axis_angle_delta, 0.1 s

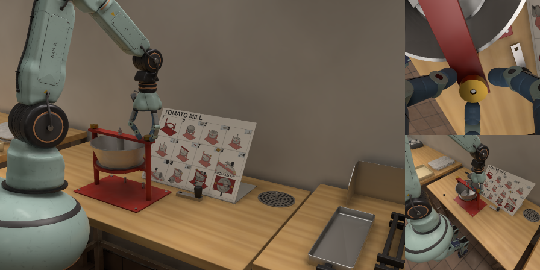R 330 -78 241, 0 0 -100, 65 -76 -1, 38, tips 0 -27 147, 23 14 146, -24 14 146. Base. Camera -696 -895 616, 83 49 -27, 51 -86 3

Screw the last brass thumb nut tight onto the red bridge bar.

position: 0.0 0.0 0.0; rotation: -0.44 0.06 -0.89 0.2; gripper: 3.6; thumb: 0.0 0.3 0.0; index: -0.2 -0.1 0.0; middle: 0.2 -0.1 0.0
